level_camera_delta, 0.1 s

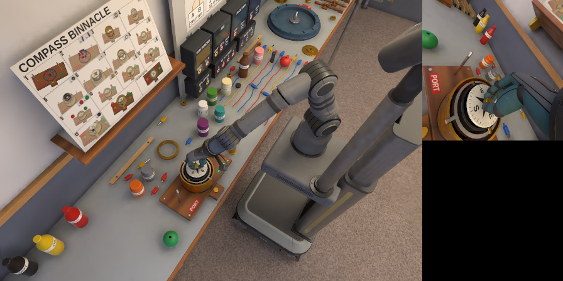R -42 935 476, -1 100 0, -100 -1 6, 7, tips 13 26 104, 21 44 105, 4 47 105. Base. Camera 1069, 1 85 53, 100 -1 0

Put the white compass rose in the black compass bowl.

R499505500501501501493t501516495i498493497m500492496 B500500500
